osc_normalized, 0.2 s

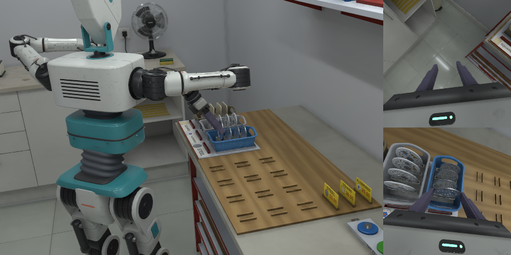R 411 -312 921, 24 -50 -83, -77 -62 16, 84. L 489 290 1040, 42 0 -91, 0 -100 0, 60. Base. Camera -1221 -1027 1665, 82 43 -38, 44 -90 -7

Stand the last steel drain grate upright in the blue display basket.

[0.003, -0.002, -0.020, -0.009, -0.004, -0.002, -0.12, 0.000, 0.000, 0.000, 0.000, 0.000, 0.000, 0.06, 0.000, 0.000, 0.000]
